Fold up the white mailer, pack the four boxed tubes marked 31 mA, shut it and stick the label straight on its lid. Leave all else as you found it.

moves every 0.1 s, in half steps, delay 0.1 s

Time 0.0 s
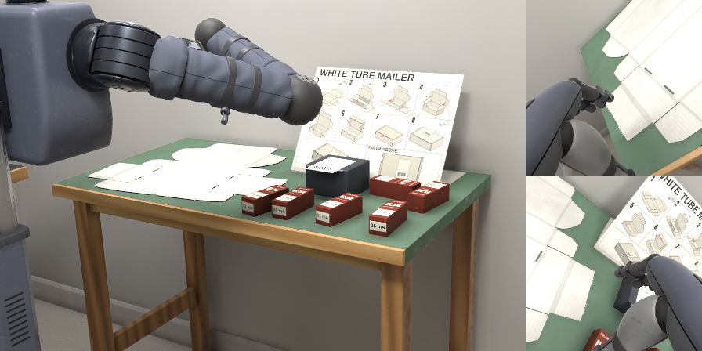C517 R485589671500600500559500581096t515488623i521606624m504606625r487607622l472604602e515566588 L380599714500600500441500419096t515512623i521394624m504394625r487393622l472396602e299586666

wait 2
R500502500e500496498 L500502500e498496494
Re498492494 Le499490488
Re499486492 Le499484484
Re499484490 Le497480482
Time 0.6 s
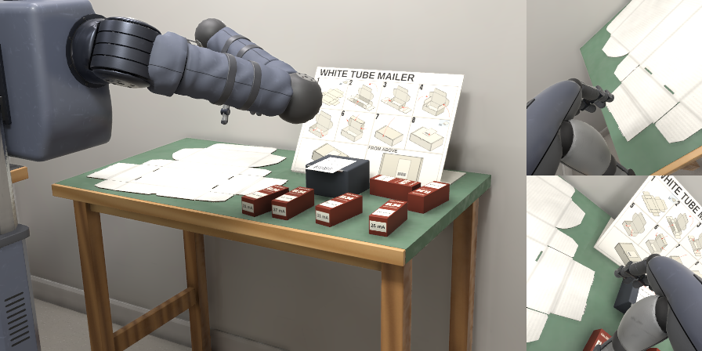C517 R485589671500600500559500581096t515488623i521606624m504606625r487607622l472604602e515564587 L380599714500600500441500419096t515512623i521394624m504394625r487393622l472396602e299584664

Re497482490 Le497478480
Re497480490 Le499476478
Re497478490 Le499474478
Re497478490 Le499474480
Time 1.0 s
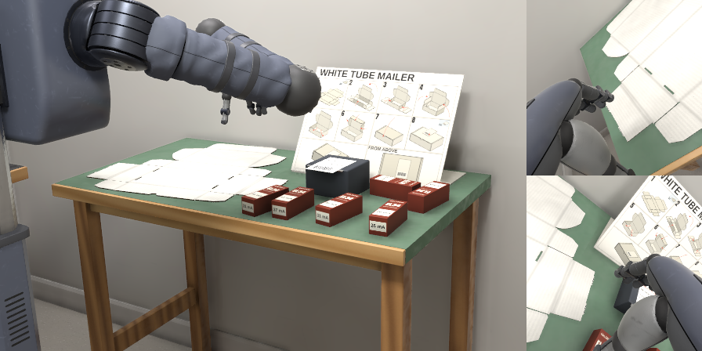C517 R485589671500600500559500581096t515488623i521606624m504606625r487607622l472604602e515561586 L380599714500600500441500419096t515512623i521394624m504394625r487393622l472396602e298581661

Re497480492 Le499478484
R500498500e496484494 L500498500e501482486
Re498488496 Le501486490
hold
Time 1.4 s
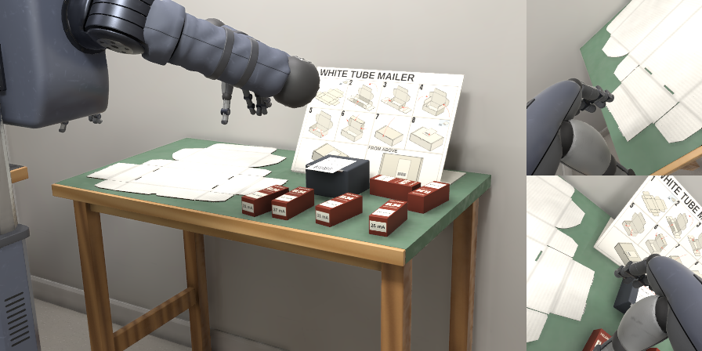C517 R485588671500600500559500581096t515488623i521606624m504606625r487607622l472604602e514557584 L380599714500600500441500419096t515512623i521394624m504394625r487393622l472396602e298576658

hold
hold
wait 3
Li499500500m500504500
Li498500500m500524497r500516501l500505502
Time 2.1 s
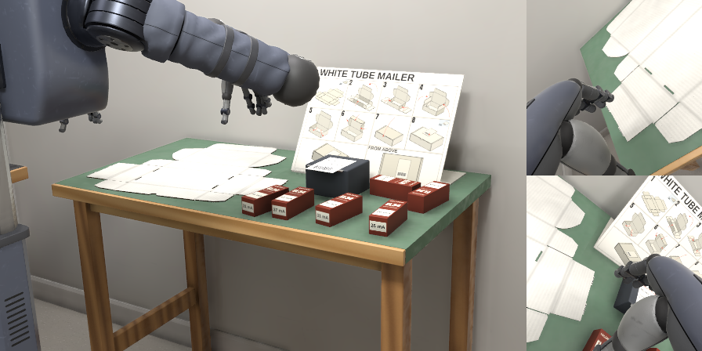C517 R485589671500600500559500581096t515488623i521606624m504606625r487607622l472604602e514556584 L380599714500600500441500419096t515512623i521394624m504394625r487393622l472396602e298575657

Li496500500m501550480r500543492l502529507
Li495500500m502554456r502562465l506558491
Lm502534457r503547448l507558463
Lm501512474l505532455
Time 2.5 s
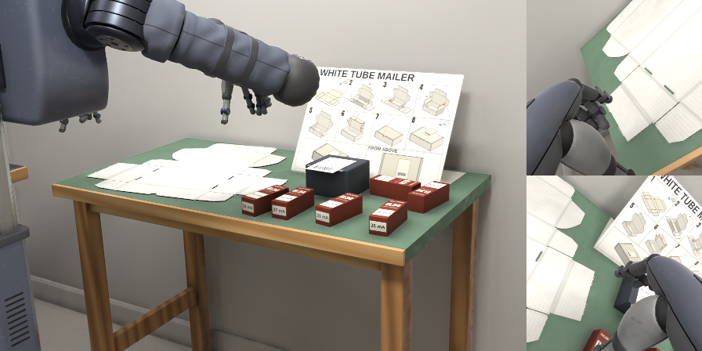C517 R485589671500600500559500581096t515488623i521606624m504606625r487607622l472604602e514556584 L380599714500600500441500419078t515512623i517394624m505444604r488439611l474429608e298575657

Ll501507470
Lm500501495l500499487
Lr500500496
Ri499500500m500496500
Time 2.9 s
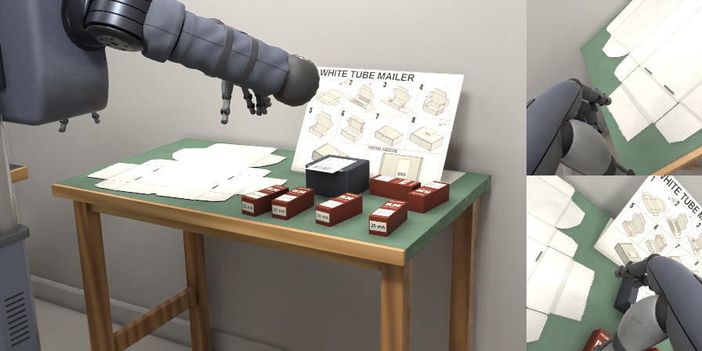C517 R485589671500600500559500581096t515488623i521606624m504606625r487607622l472604602e514556584 L380599714500600500441500419071t515512623i515396624m506456577r490460570l479461563e298575657

Ri497500500m500476497r500484501l500495502
Ri496500500m501450480r500456492l502471507
Ri495500500m502446456r502438465l506442491
Rm502466457r503453448l507442463
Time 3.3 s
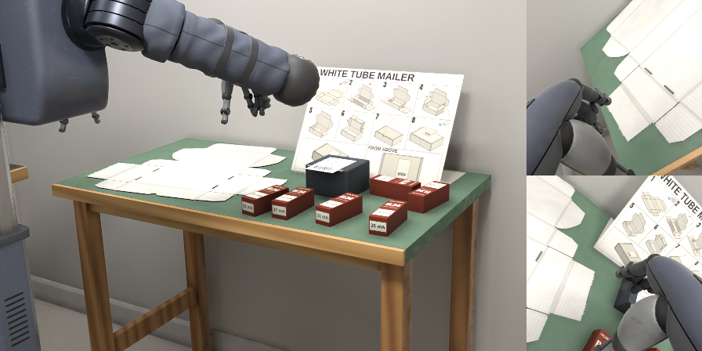C517 R485589671500600500559500581089t515488623i518605624m504578620r487586622l472594606e514556584 L380599714500600500441500419071t515512623i515396624m506456574r490460567l479461560e298575657

Rm501488474r502479458l505468455
Rl501493468
Rm500499495l500500490
Rr500500498l501500498
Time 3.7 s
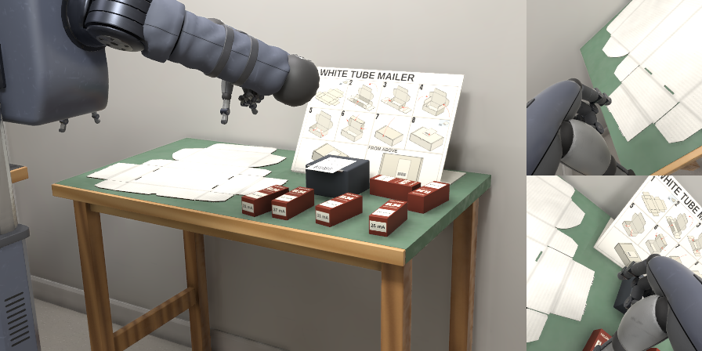C517 R485589671500600500559500581072t515488623i515605624m506544578r490539570l479538563e514556584 L380599714500600500441500419071t515512623i515396624m506456574r490460567l479461560e298575657

Rr500500498l501500498
hold
R499502492500494500500t500505502i500490502r500501498l500501498 L504500494500506500500t500495501i500505501
R494506470502474500500t500512501i500483498r500501498 L524498473500526498500t500488501i500512501
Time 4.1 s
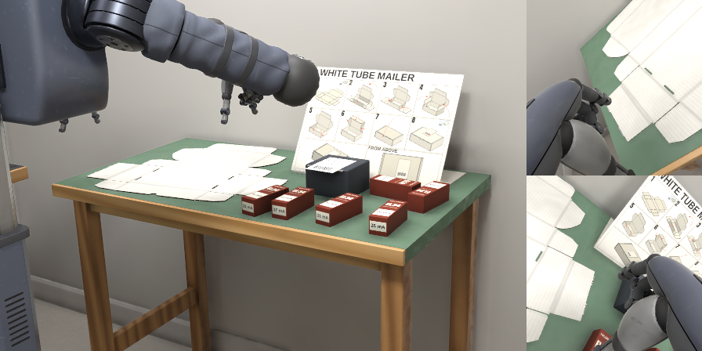C517 R485589671500600500558500581072t515488623i515605624m506544575r490539568l479538561e514556583 L380599714500600500441500419071t515512623i515397624m506456574r490460567l479461560e298575657

R489512445506454500500i500484497 L545498451502546496500t500487501i500512500
R489516427506444500500t500511499i500487488 L558496436504556494500t500489498
R485518421506442500500t500510494i501488485 L563496430502558494500t500490492i500509488
R483518421506440500500t500512487e519466387 L565496430500560494500t500487484i500512482
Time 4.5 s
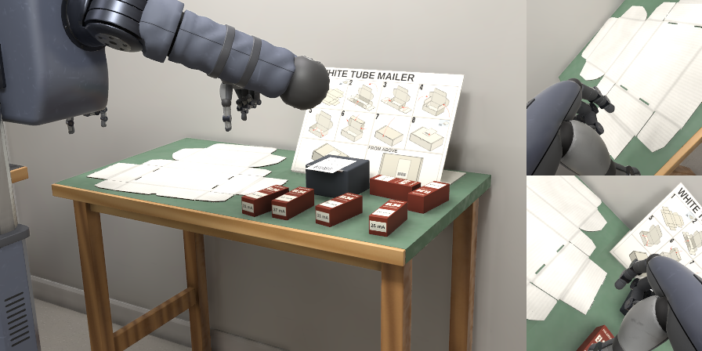C517 R483591661500600503534498594049t515501624i515585620m506544574r490540566l479539560e518555569 L388599705502600501421502439050t515498624i515410625m506456574r490460567l479461560e297573658

R483520421506440500500t500511484i500497494e513456391 L564498432500558494500t501489485i501510484
R485520423506442500500t500507491i499502500 L564500434502558494500t500495496i500500501r500499499l500500499
R485520423506442500500t500506499i501494498m500500498r500500499l500500498 L564498432503558492500t500489496i501508498m500500497r500500498l500499498
R487518427506442500500t500502497i500499499m501500500r500501500l500500499 L560498436500558494500t499499500i500502498m500500499r500500499l500500499
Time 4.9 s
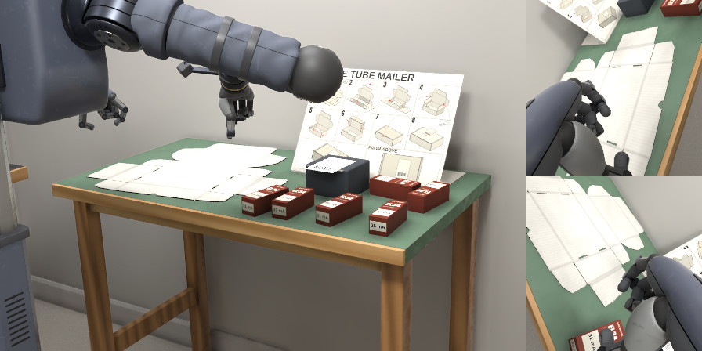C517 R480595645499600507490493599031t516515609i516577608m506544574r490540566l479539560e521547546 L402598690506600501403506478031t516485609i516422610m506456574r490460567l479461560e302572665

R490514439504448500500t500505497i500496498m500500499r500500499 L549498447500552494500t500491497i502511493m500500498r500500498l500500498
R496508468502468500500t501510495i501493498m500500497r500500497l500500498 L528498472500532496500t500503498i500496499m500500502r500500501l500500501
Rt500499499i500501500m500500501r500500501l500500501 L508500493
R498500500i499504501r500500501
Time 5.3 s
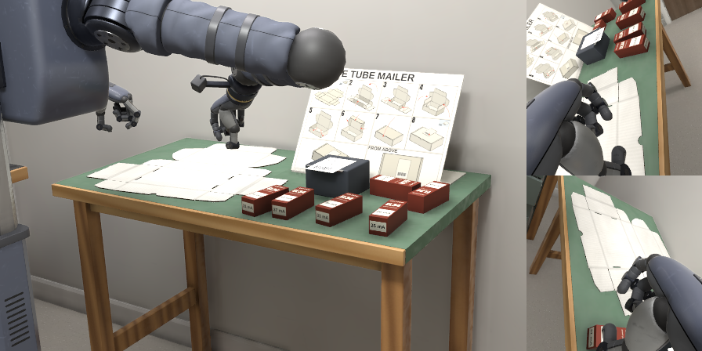C517 R477598632496599510457490590022t516521607i517572606m506544573r490540565l478539559e520539534 L412598679510600499401510513020t516478608i517429607m506456573r490460565l479461558e310575671

Rm500500502
R500500498 B502500501
B510500508
B525500519
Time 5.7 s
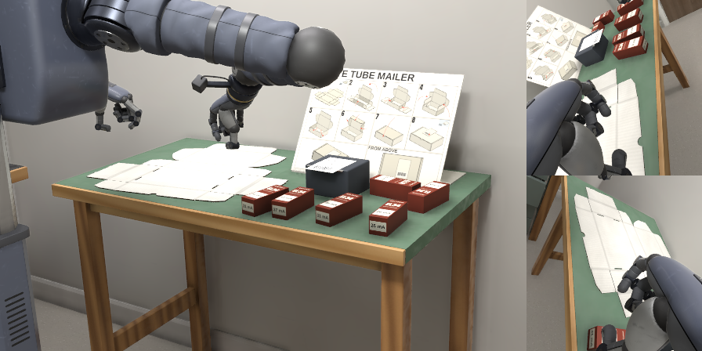C517 R477598633496599509456490589027t516517607i516576607m506544574r490540566l478539560e521539536 L412598680510599499401510514028t516482607i516423608m506456575r490460566l478461560e310575671

B540501530
B550502538
R503504512 B552502539
B547501533
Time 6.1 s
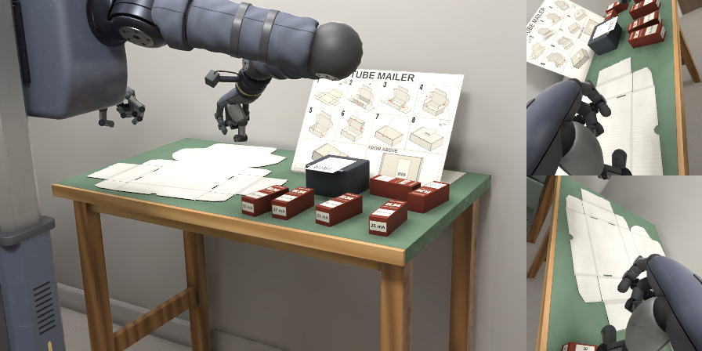C517 R481598652495599509449490586027t516517607i516576607m506544574r490540566l478539560e532539557 L413598693510599500401510506028t516482607i516423608m506456575r490460566l478461560e311575677

B535501525
B518500515
R497496490502500500500
hold
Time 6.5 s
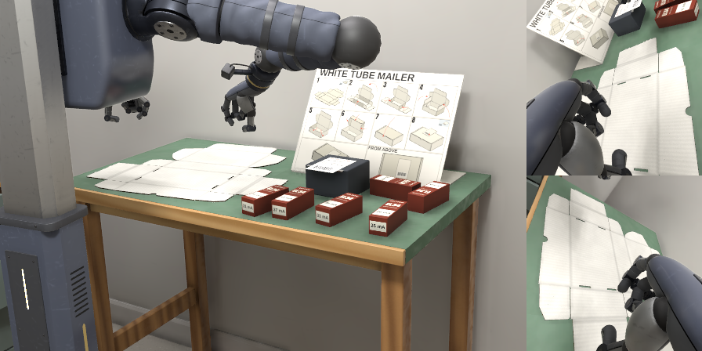C517 R484598673494600508443490581027t516517607i516576607m506544574r490540566l478539560e541540582 L412598709510599500401510498028t516482607i516423608m506456575r490460566l478461560e312575683

hold
hold
hold
hold
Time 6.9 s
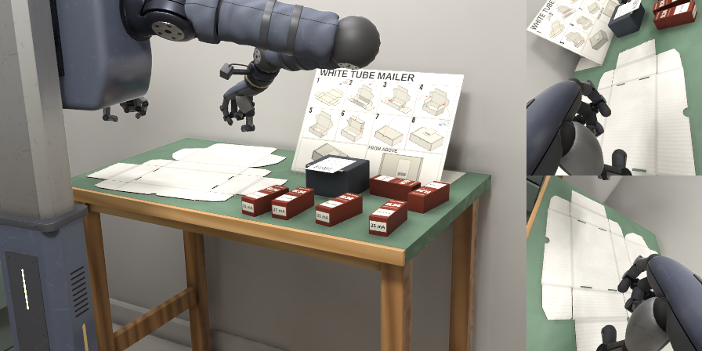C517 R483598671494599509443489581027t516517607i516576607m506544574r490540566l478539560e541539581 L412598708510599500401510498028t516482607i516423608m506456575r490460566l478461560e312575683

hold
R498504498 L496502498
R492530505500496500500 L486522507500504500500
R483558513500490500500 L471546516500508500500
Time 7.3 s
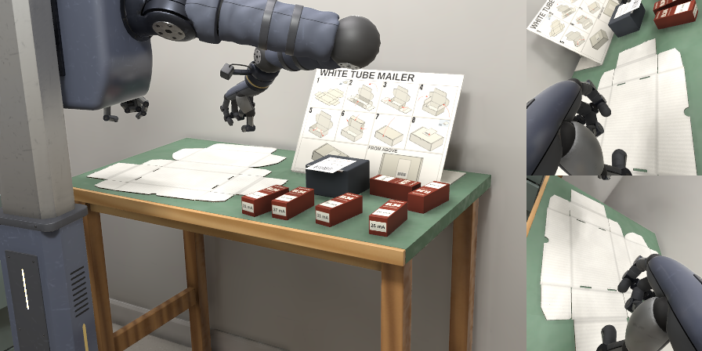C517 R483598672494599509443490581027t516517607i516576607m506544574r490540566l478539560e541540581 L412598708510599500401510498028t516482607i516423608m506456575r490460566l478461560e312575683

R475578518500488500500 L461562522500508500500
R473590518500488500500 L454568523500508500500
R473594516500488500500 L452572525500508500500
R475596514500488500500 L452574525500508500500
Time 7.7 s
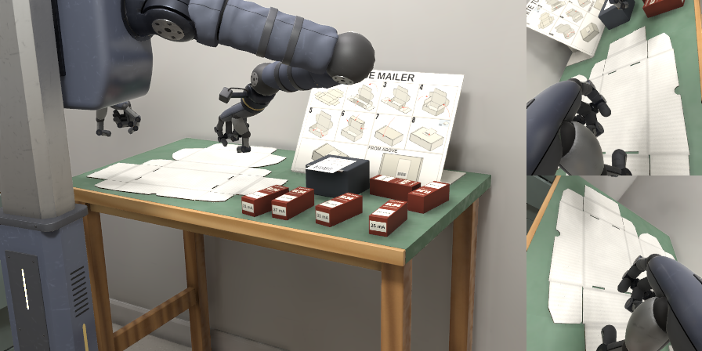C517 R478616675493599508436490576027t516517607i516576607m506544574r490540566l478539560e538552591 L403612713510599500401510505028t516482607i516423608m506456575r490460566l478461560e305572678

R481596511502488500500 L454578523500508500500
R488592507502490500500 L459580521500510500500
R494578504500494500500 L471582514500510500500
R498558500500496500500e489518519 L484578507500508500500
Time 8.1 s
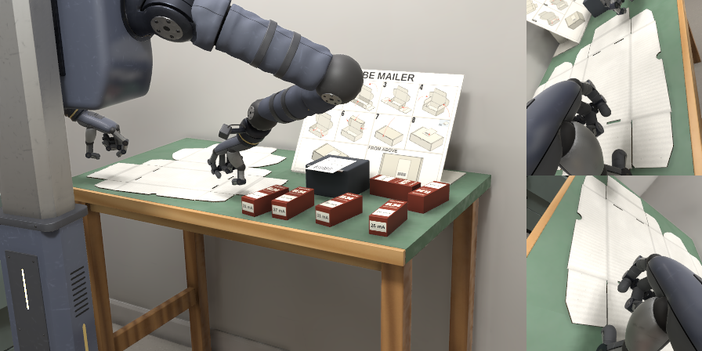C517 R474637677492599507430489570027t516517607i516576607m506544574r490540566l478539560e534561597 L393629718511599499401511511028t516482607i516423608m506456575r490460566l478461560e305573675

R502530500 L494566502
R502510500 L498550500502502500500
L500528498
R500506498500500500500
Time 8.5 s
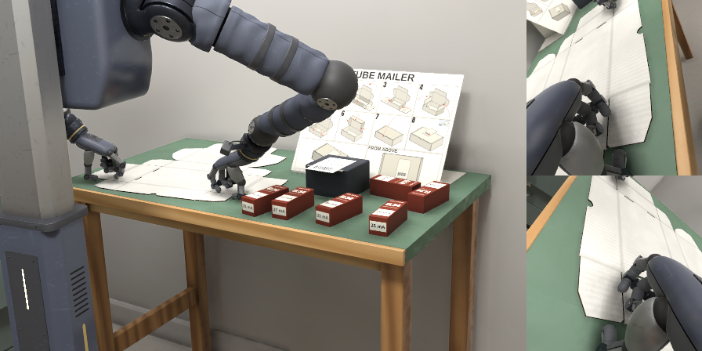C517 R474642678492599508429489570027t516518606i516576607m506544574r490540566l478539560e533561598 L392641718511599498402511514028t516482607i516423608m506456575r490460566l478461560e308577673

hold
R502506500 Lt501501500
hold
hold
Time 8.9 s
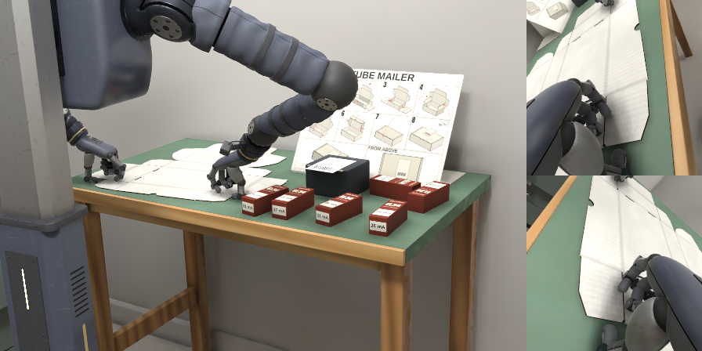C517 R474642678493599508429490569027t516518606i516576607m506544574r490540566l478539560e533561598 L392642718510599499402510514027t516482606i516423608m506456575r490460566l478461560e308577673

R492504505 L510504497
R483502509500500500500 L520502493
R486508507496500498500t500499500 L523502491
R496516500492500494500 L516500493
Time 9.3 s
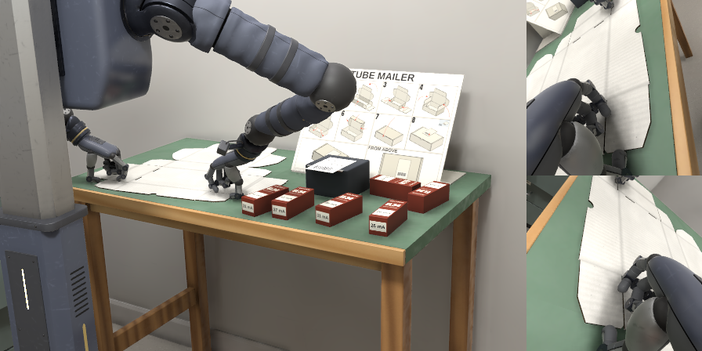C517 R472642679494600506429492570028t516517606i516576607m506544574r490540566l478539560e533563600 L394642717510600499402510514029t516484607i516423608m506456575r490460566l478461560e309578674

R498516498494500494500 L514492493
Rt501500500 L512482493
R498514498498500502500i500501501 L514472493
L519464491
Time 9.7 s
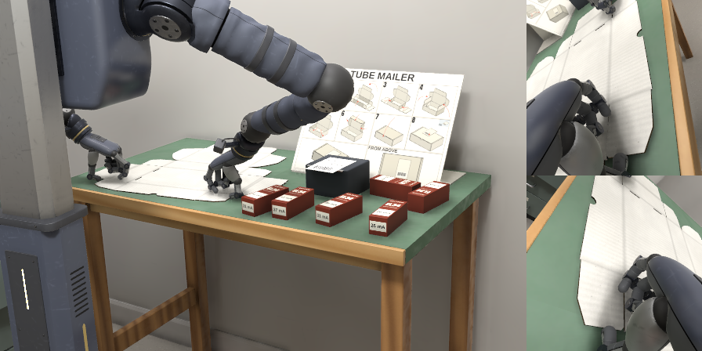C517 R472642679498600504428496570028t516517607i516576606m506544574r490540566l478539560e532563601 L395639717510599499402510515032t515486608i516423608m506456575r490460566l478461560e309577674

L523462489t502496498
Ri500501502 L527462488t503494498e504502502
Rt502501500 L535464484498498498500t503494497
L541470481498494498500t503493497
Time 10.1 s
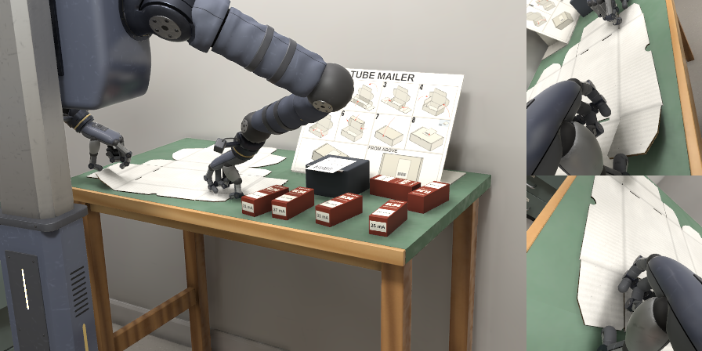C517 R472642679497600504428496570028t516517607i516576607m506544574r490540566l478539560e532563601 L398631716510600500402510515032t515486608i516423608m506456575r490460566l478461560e308576675

L547482479498490496500t502493497
Ri500502503 L552494475496488494500
L558504474496488494500t501496498
R498514498 L558514476498486494500
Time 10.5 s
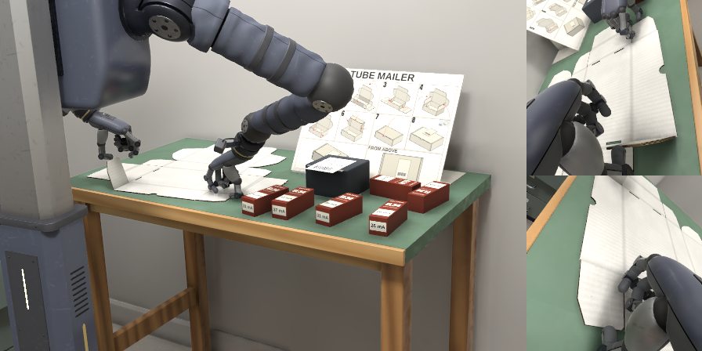C517 R472642679497600504428495570028t516517607i516576607m506544574r490540566l478539560e532563601 L407624711512599500401512507022t518476603i516423608m506456575r490460566l478461560e311579675

Ri499502502 L555520479498484494500t500503502
L549516483499484492500t499504502
L537520486500486494500t499504502
L523534491500490494500t499503501
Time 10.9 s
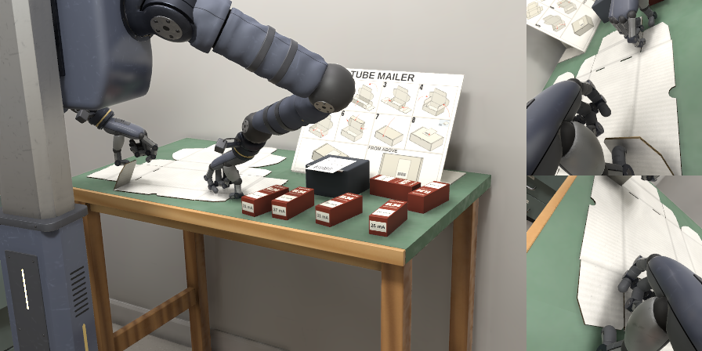C517 R472642679497600504428495570028t516517607i516576607m506544574r490540566l478539560e532563601 L418628707516599501401516497026t517481606i516423608m506456575r490460566l478461560e317586670

Ri499502503 L510544497500494496500t499503501
L504548500t499502500
Rt502501499 L502542502
R498514498 L500532502t499501500
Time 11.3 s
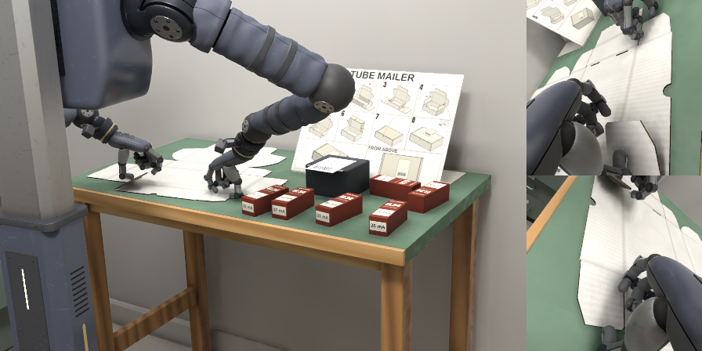C517 R472642679496600504428494569028t516517607i516576607m506544574r490540566l478539560e532563601 L419638706517598501402518494028t516483606i516423608m506456575r490460566l478461560e319588667

R492508503502500504500i499503503 L498522502
R486498507505500508500 L496518502
R485490509506502506500t502502499
R485482509t503503499 L496516502t500501500
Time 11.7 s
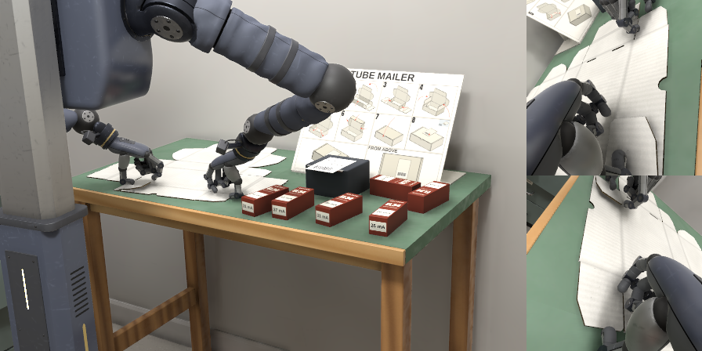C517 R472641679493600507428490569030t515516607i516578610m506544574r490540566l478539560e532563600 L419639706517598502402517494028t515482606i516423608m506456575r490460566l478461560e319588667

R483470511t501505499i500498500l501500499
R479462511t501511497i501490497m500500497r500500498l501500497
R475458512t502518495i503484494r500500497
R471460516t503520494i503485494m500500497r500500497l501500497 Lt501502501
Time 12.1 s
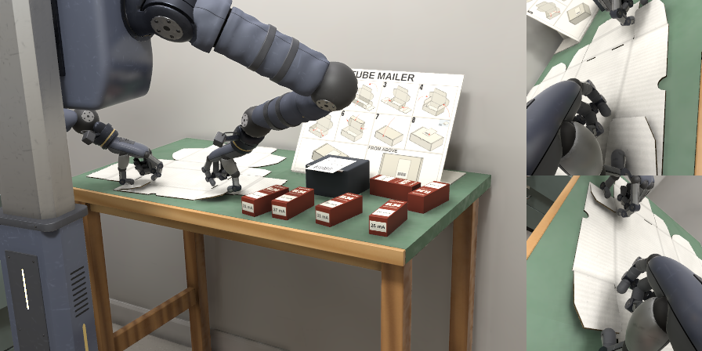C517 R470636679494600507429490569028t514515608i516572608m506544573r490540565l479539558e533562600 L418639706517599502402517494027t515482606i516423608m506456575r490460566l478461560e319588667

R465462522502502502500t502502498i499507500m500500502r500500502l500500502 Lt502502501
R460468526502506504500t502500500r500500502l500500502
R456482529502508504500t502499500m500500503r500500502 Lt504502501
R452494527502510504500t502500500r500500501l500500501
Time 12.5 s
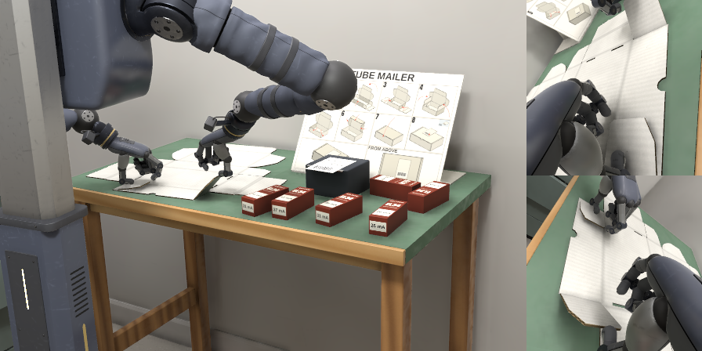C517 R466627682493599508430489571028t516516607i516574607m506544573r490540565l479539559e533561601 L418639707517599502402517494028t514483606i516423608m506456575r490460566l478461560e319588667

R448502529504514504500t502502499 Lt504502500
R446512531504516506500
R448524531504516504500
R456532527504516504500
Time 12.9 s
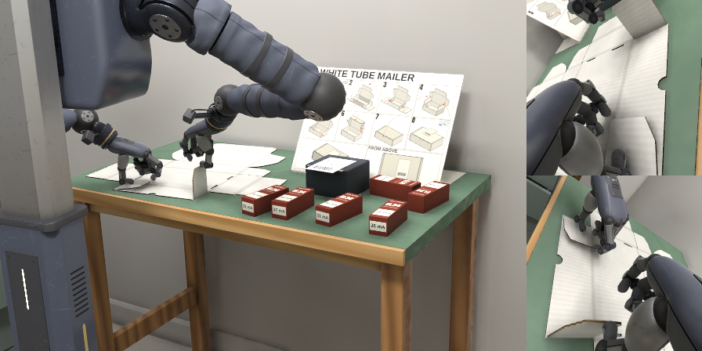C517 R454626688492599511438487577026t517519606i516576607m506544574r490540566l479539559e526571606 L418639707517599502402517494027t516482606i516423608m506456575r490460566l478461560e319588667

R467526522506514504500t500498501 Lt503503501
R483532513506512502500t499498501
R494544508
R498546504
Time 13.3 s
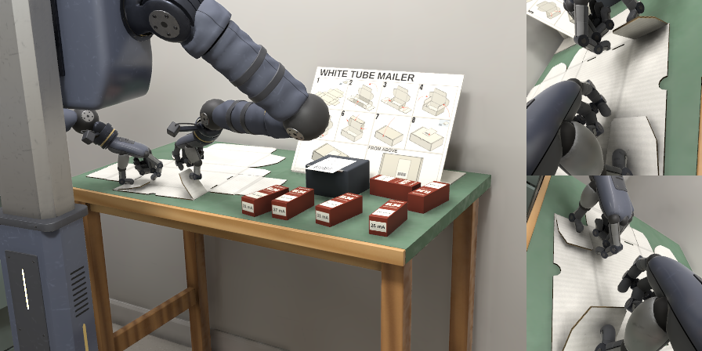C517 R449632692491599514445483582028t517517607i516576607m506544574r490540566l479539559e520578606 L418639707517599502402517494028t516482606i516423608m506456575r490460566l478461560e319588667

R500540502
R500532502t499500500
R500526500 L502510496
R502520496 L504502496
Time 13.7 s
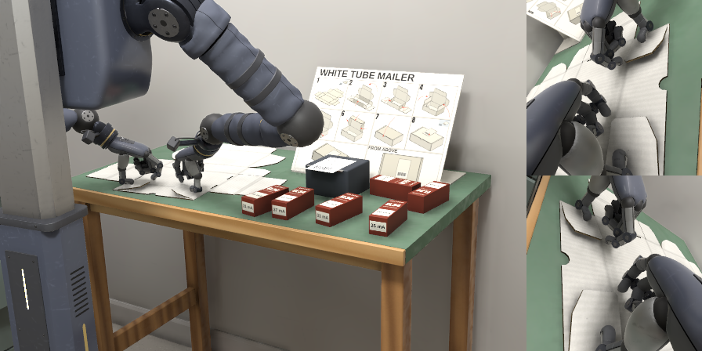C517 R448639692491598515445482582028t516517607i516576607m506544574r490540566l479539559e517581605 L418639707517599502402517494028t516483606i516423608m506456575r490460566l478461560e319588667

L504486496
R502512498t500499500 L500470500e496498498
R502492502 L492452507
R504466504t500498500e514486505 L483444513t499500500
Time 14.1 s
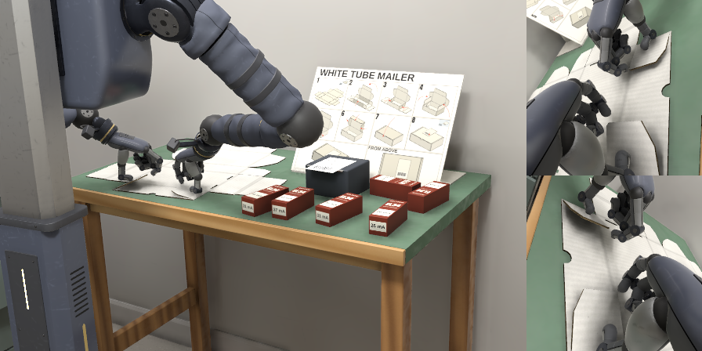C517 R449639691491599515445483582026t516518606i516576607m506544574r490540566l479539559e517581605 L419635707517598501402517494030t519485607i516423608m506456575r490460566l478461560e319588667

R510444501e524476504 L464458534500504502500t498499500
R520440493e532468496 L452476557500508502500t498498500
R549458491498496500500 L467492582500508502500
R574480495498492500500 L490500598500508504500
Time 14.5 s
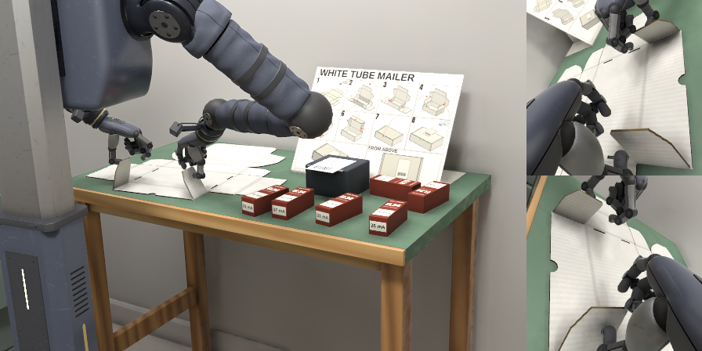C517 R454628691491599514444483581028t516517607i516576607m506544574r490540566l479539559e524574605 L410627718516599501401516498029t517483607i516423608m506456575r490460566l478461560e314582675

R585496521498492500500t501500500 L507502605500510504500
R585500551496492498500 L513502607500510504500
R582502569496490498500 L511504609500510504500
R577502575498490498500 L509506609500508502500
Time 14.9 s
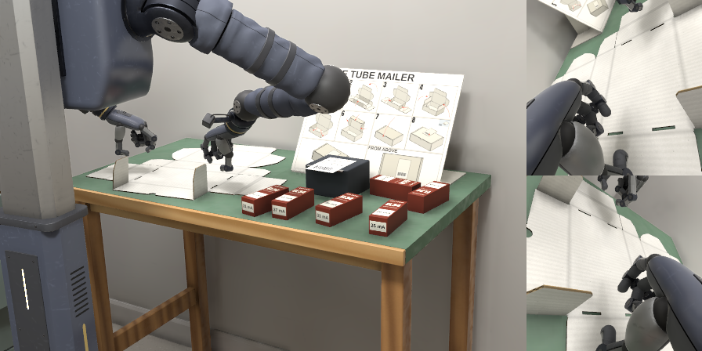C517 R470627697491599512439485578028t517517607i516576607m506544574r490540566l479539559e530564607 L412628738514599499401514504028t517483607i516423608m506456575r490460566l478461560e323581686

R577502575498490498500 L512516603502508502500
R578504573498490498500t499500500 L516526593502508504500
R574514571498490500500 L517534579502508504500
R566524570498492498500 L516538563502508504500
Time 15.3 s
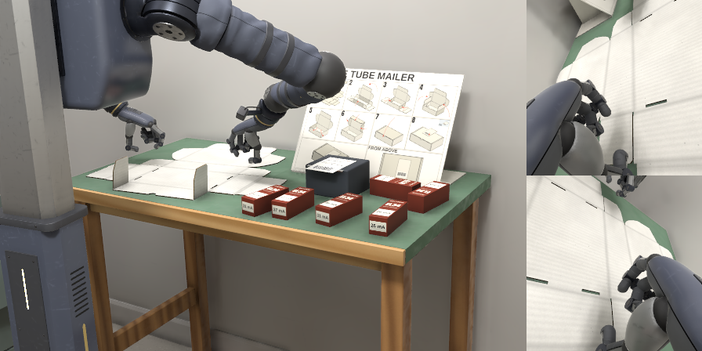C517 R489629715491599509433487573028t516517607i516576607m506544574r490540566l479539559e528560622 L415632761512599498401512512028t517483607i516423608m506456575r490460566l478461560e345577702

R552534563498492498500 L508526537
R539536551498492498500 L501510512500502502500
R522524525498494498500
R509508509
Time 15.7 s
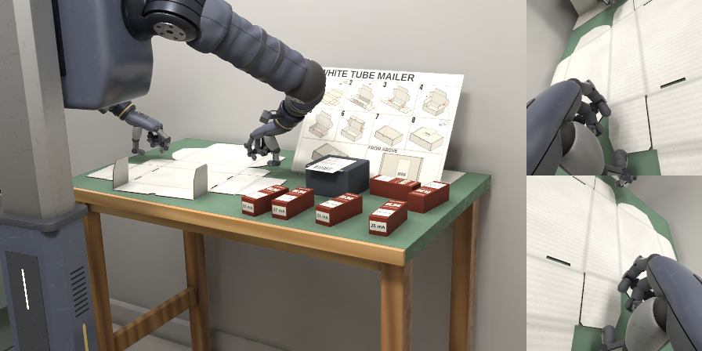C517 R497635726491599507429489569028t516517607i516576607m506544574r490540566l479539559e519564633 L416636766510599498402511515028t517483607i516423608m506456575r490460566l478461560e352575706

hold
hold
hold
hold
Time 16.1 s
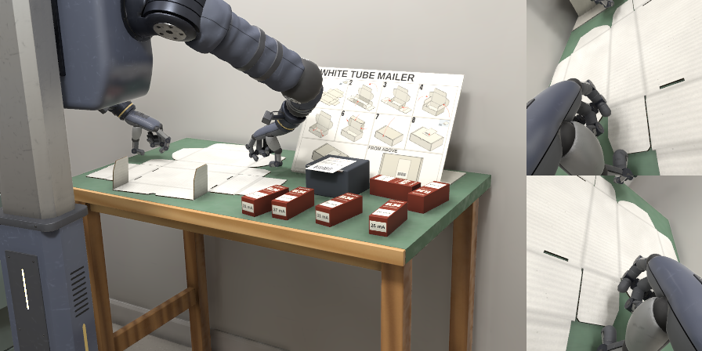C517 R498635726492599507429489569028t516517607i516576607m506544574r490540566l479539559e519564634 L417636766510599498402510515028t517483607i516423608m506456575r490460566l478461560e352575706

R496516500 L496516500
R496532498 L496532500
R496532500 L500530500
R498520502 L504520500
